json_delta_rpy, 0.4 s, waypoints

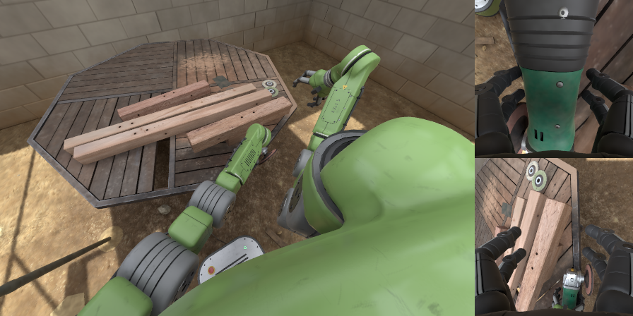R 480 -600 307, 62 -18 -76, -77 -33 -55, 88, tips 18 -53 147, 18 51 146, -18 52 147, -18 -52 147. L 460 -290 29, 24 7 -97, 93 27 25, 88, tips 19 52 147, 18 -52 147, -18 -52 147, -18 52 147. Camera 93 -40 738, 47 -27 -84, -50 -87 0

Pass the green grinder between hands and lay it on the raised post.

{"right": {"position": {"x": 0.0, "y": 0.1, "z": 0.1}, "thumb": {"thumb_x": 0.0, "thumb_y": -0.2, "thumb_z": 0.0}, "index": {"index_x": 0.0, "index_y": 0.4, "index_z": 0.0}, "middle": {"middle_x": 0.0, "middle_y": 0.0, "middle_z": -0.1}, "ring": {"ring_x": 0.0, "ring_y": 0.1, "ring_z": -0.1}}, "left": {"position": {"x": -0.2, "y": -0.1, "z": 0.1}, "grip": 0.49, "thumb": {"thumb_x": 0.0, "thumb_y": -14.2, "thumb_z": 0.1}, "index": {"index_x": 0.0, "index_y": 12.8, "index_z": 0.0}, "middle": {"middle_x": 0.0, "middle_y": 12.8, "middle_z": 0.0}, "ring": {"ring_x": 0.0, "ring_y": -11.9, "ring_z": 0.0}}}
